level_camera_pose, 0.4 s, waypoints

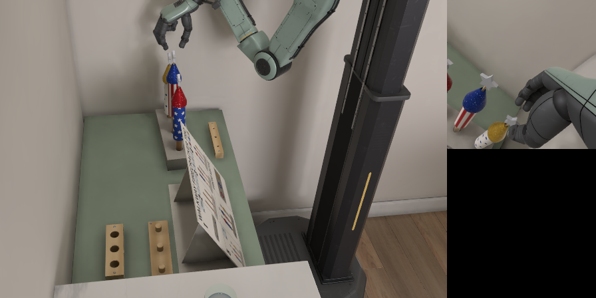R -128 834 1608, -7 100 -2, -96 -7 -28, 39, tips 19 28 149, 31 85 150, 8 86 150, -13 48 80. Base. Camera 1195, 3 63 78, 100 -5 0
R468708652493600498404493472039t500500500i500500500m500500500r500500500 B500500500

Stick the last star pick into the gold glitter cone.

R474706650494600498404494472060t501490500i500510500m500510500r500500499
